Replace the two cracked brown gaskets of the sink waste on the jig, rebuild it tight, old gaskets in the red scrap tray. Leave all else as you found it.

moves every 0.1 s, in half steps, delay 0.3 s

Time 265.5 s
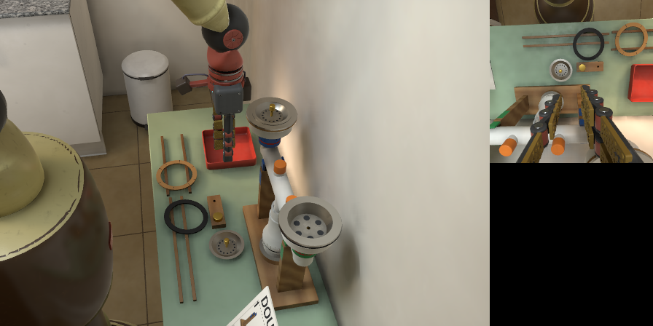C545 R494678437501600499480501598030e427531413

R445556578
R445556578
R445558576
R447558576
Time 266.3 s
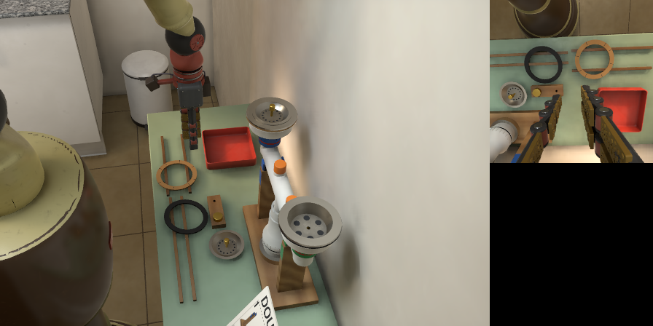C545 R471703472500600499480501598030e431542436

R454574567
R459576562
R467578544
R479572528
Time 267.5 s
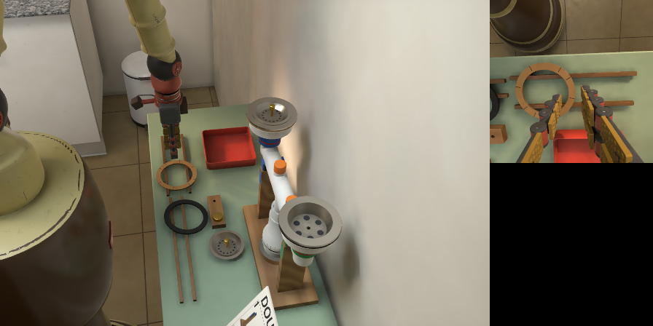C545 R455736497500600500480500598030e434568465

R500496496
hold
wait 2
R498508498
R498520498
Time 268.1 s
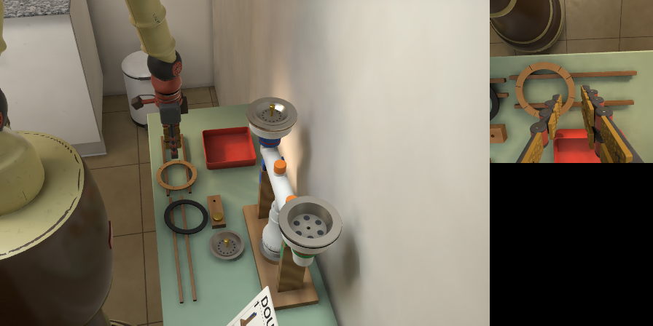C545 R455736497500600500480500598030e434568465

R496538498
R498546500
R496540498
R498524498
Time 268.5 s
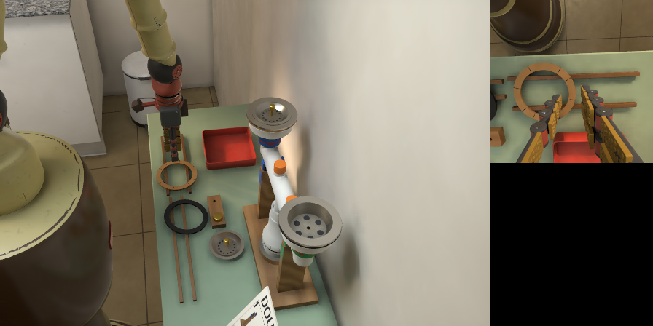C545 R455738497500600500480500598030e434570466

R498510496
hold
hold
R498496500500500500470
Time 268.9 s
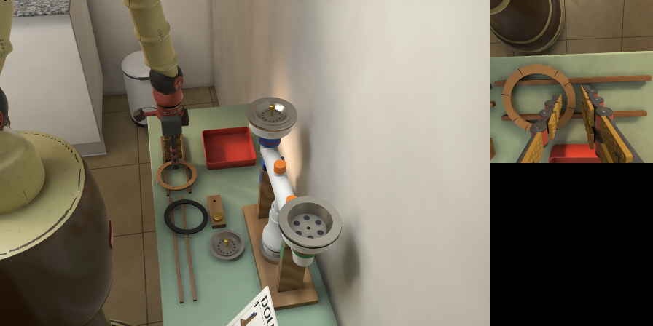C545 R455747497500600500480500598030e436577470

hold
hold
hold
R498496496
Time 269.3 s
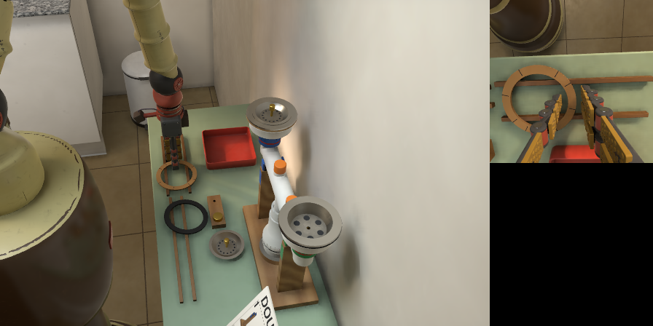C545 R455747497500600500480500598030e437578470

hold
hold
hold
hold
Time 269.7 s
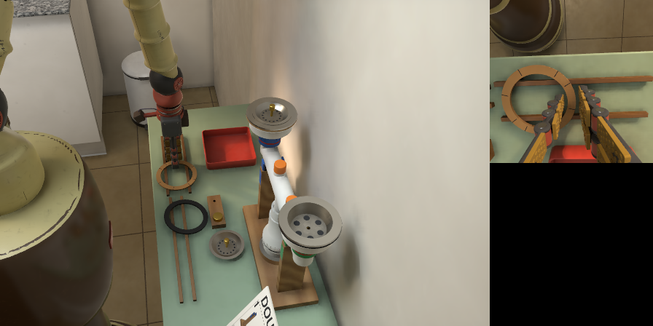C545 R455747497500600500480500598019e437578470

hold
hold
hold
hold
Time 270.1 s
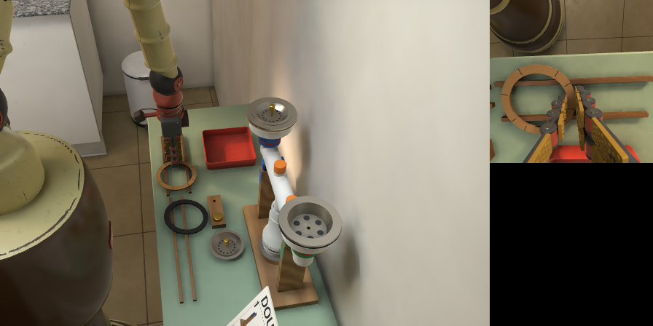C545 R455747497500600500480500598012e437578470

hold
R498486498
R500472500
R506450503500496500500
R511438507500488500500
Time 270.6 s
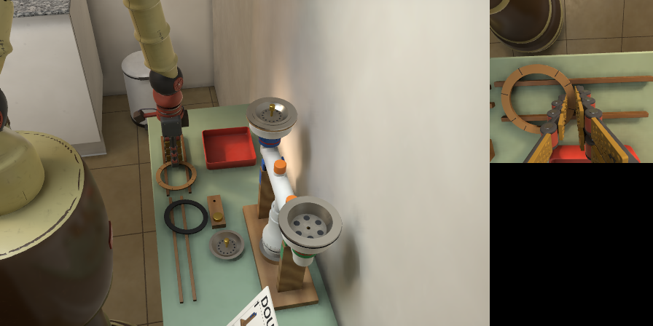C545 R455747497500600500480500598011e437578470

R526438517500478500500
R539452527500470500500
R551466532498464500500
R556476535500462500500
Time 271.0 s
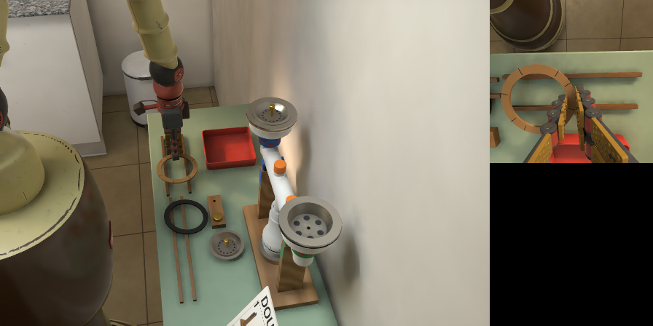C545 R456739498500600500477500597011e435571467

R556482535500460500500
R557484533500460500500
R557486533500462498500
R557486533502462498500
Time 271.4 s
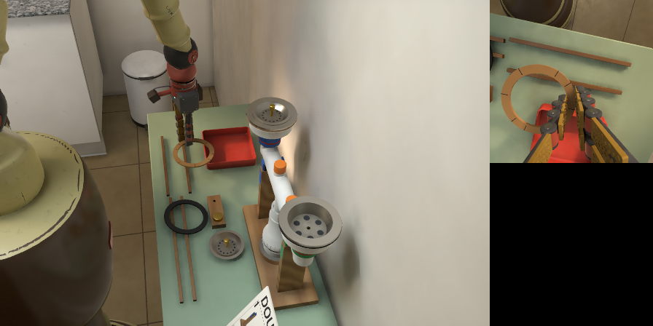C545 R466732504500600500454500589011e437568465

R553490532502464498500
R547496528500468500500
R536512520500478498500
R523526513500486498500
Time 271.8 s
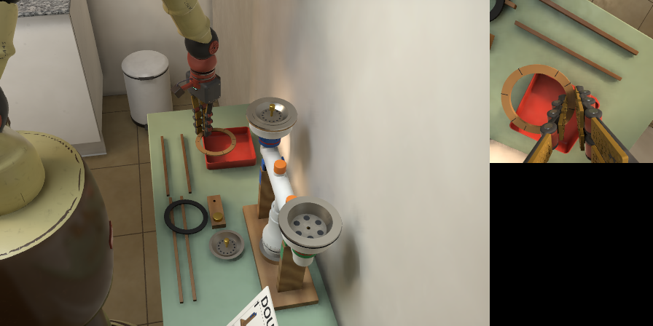C545 R478729512500600500431500573011e442571467

R509532505502492498500
R502524500
R498510498
hold
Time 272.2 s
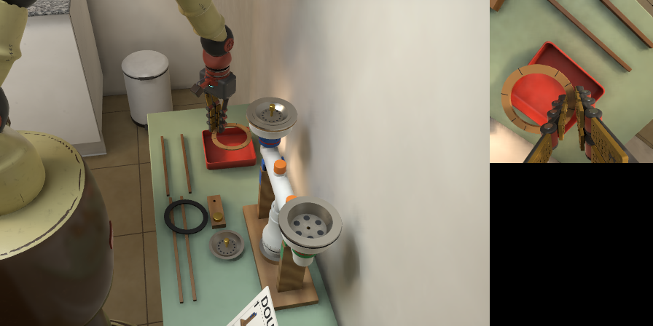C545 R486732516500600499420500560011e446577469

R498496498
hold
R498500498
R496508500
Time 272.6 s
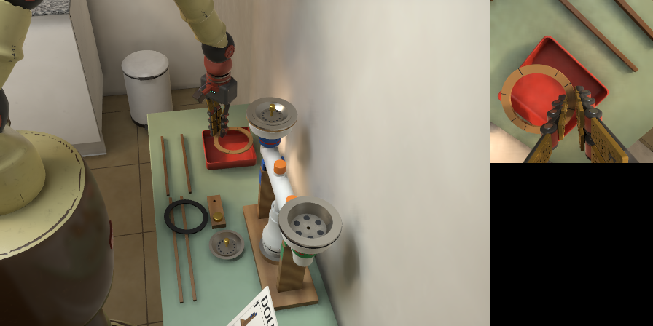C545 R486736517501600500419500559011e447579470

R494520499
R492536501
R492546501500500500500
R492542499
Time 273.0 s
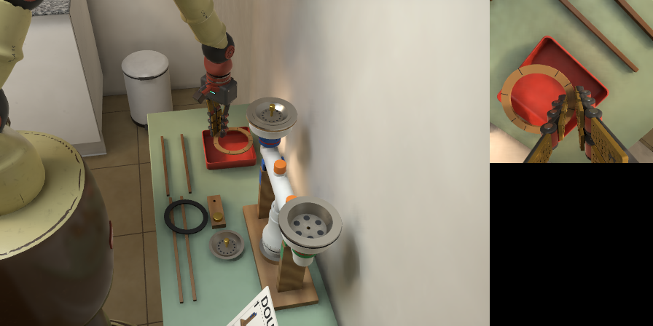C545 R486737517501600500419500559011e447580470

R496526498500500500513
R498508496
hold
R498496498
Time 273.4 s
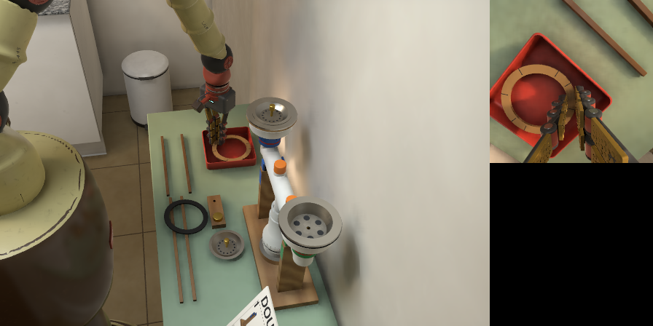C545 R485745518500600500419500559011e449587473

hold
hold
hold
hold
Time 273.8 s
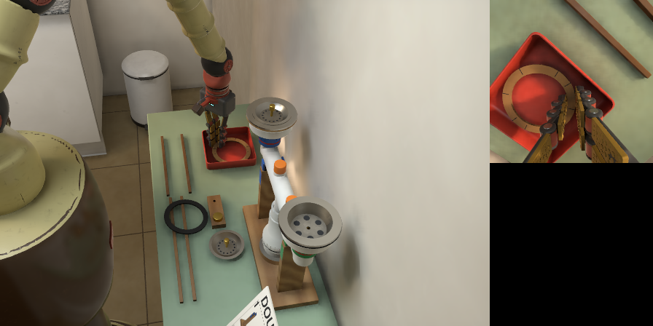C545 R485747517500600500419500559015e449589473

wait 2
R498486498
R498474498500500500507
R500454498
R499442492500498500500
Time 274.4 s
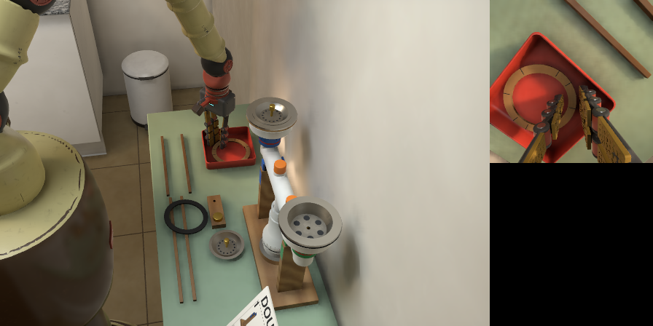C545 R485747518500600500419500559025e449589473

R499442474500494500500
R500450452500488500500
R501464426500480500500
R503470406500472500500
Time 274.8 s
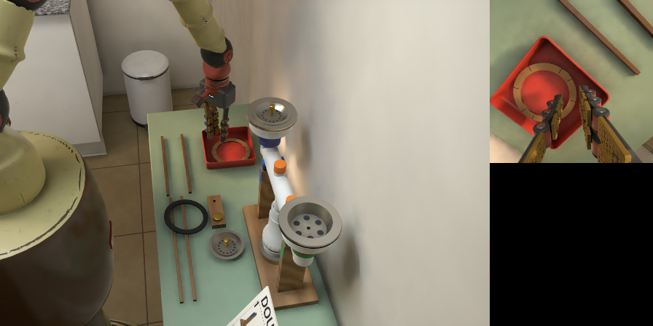C545 R485738517500600500418500558027e448583471

R502478394500468502500
R504480394500468502500
R502484394498470500500
R498484393498470500500
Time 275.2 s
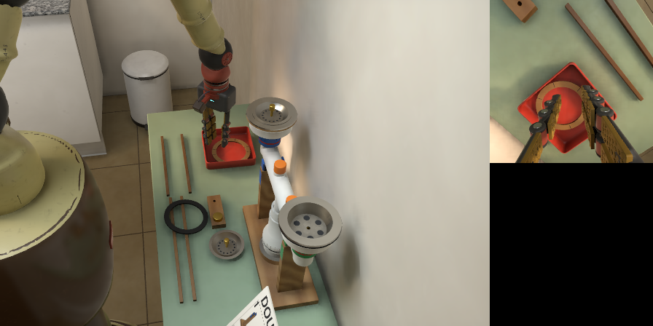C545 R486732501500600500410500544032e448573463

R496484393498468500500
R495486391500468500500
R497488391498468500500
R499490391498468500500
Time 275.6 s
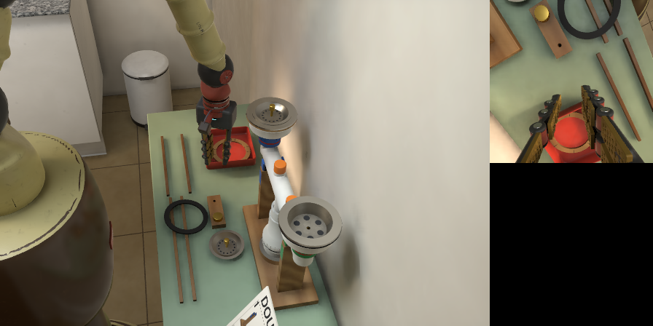C545 R486729479500600501403500523032e450566451

R506494400498468500500
R510500411498472500500
R512516435498480500500
R507530459498488500500
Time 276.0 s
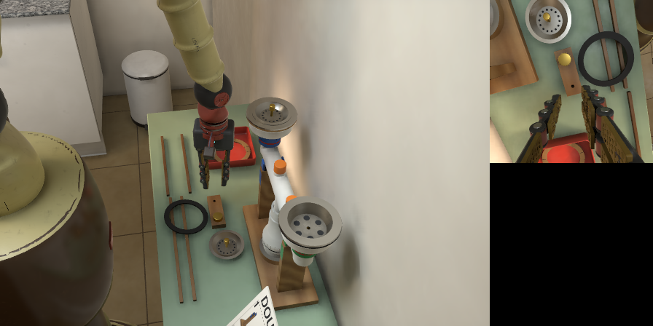C545 R486727457500600501400500500032e452561438

R502532480
R501522494
R498510498
R496502498500500500500
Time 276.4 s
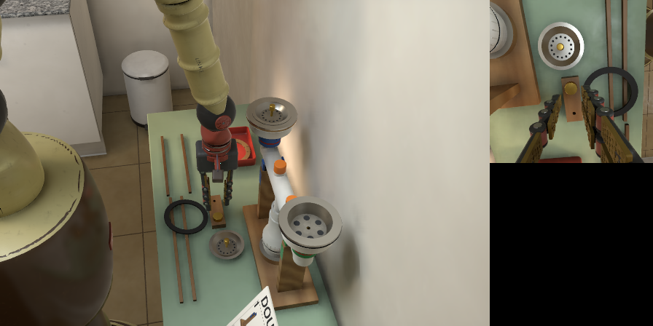C545 R488730446500600500401500488032e456562431

hold
hold
R498506496
R500518498
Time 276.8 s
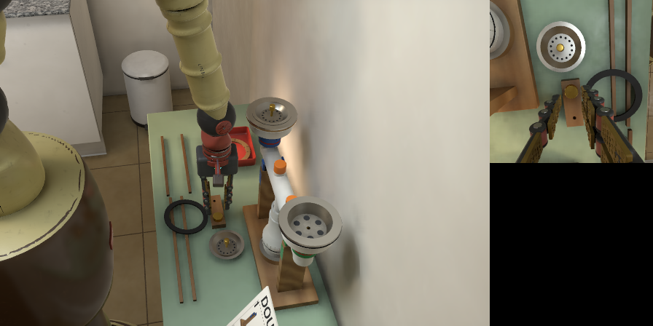C545 R488734445500600500401500487032e458565431

R498534498
R500540498
R498536496
R498522498
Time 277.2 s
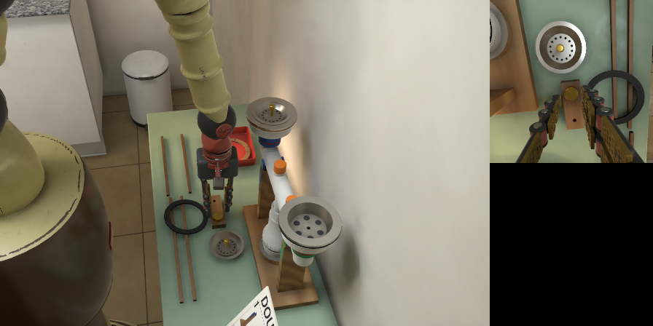C545 R489737445500600500401500487032e459567431

R498508498
hold
hold
R498496498500500500483
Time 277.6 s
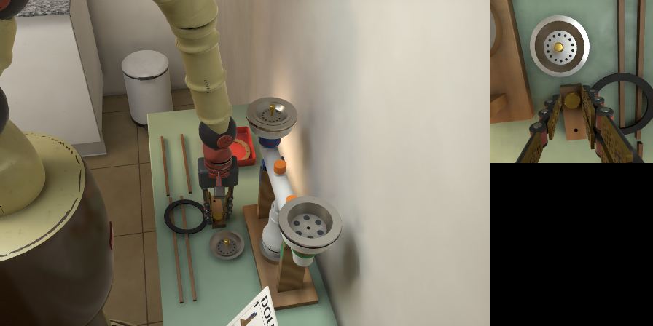C545 R489744445500600500401500487032e463573433

hold
hold
hold
hold
hold
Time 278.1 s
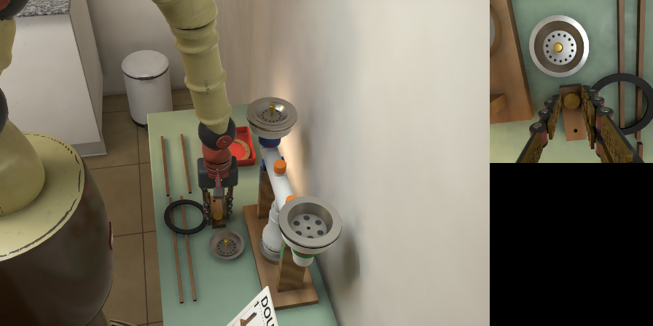C545 R489744445500600500401500487032e463573433

hold
hold
hold
hold
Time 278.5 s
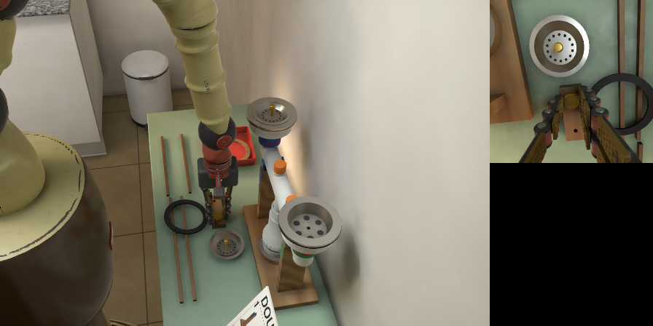C545 R489744445500600500401500487023e463573433

R498496498500500498490
hold
hold
hold
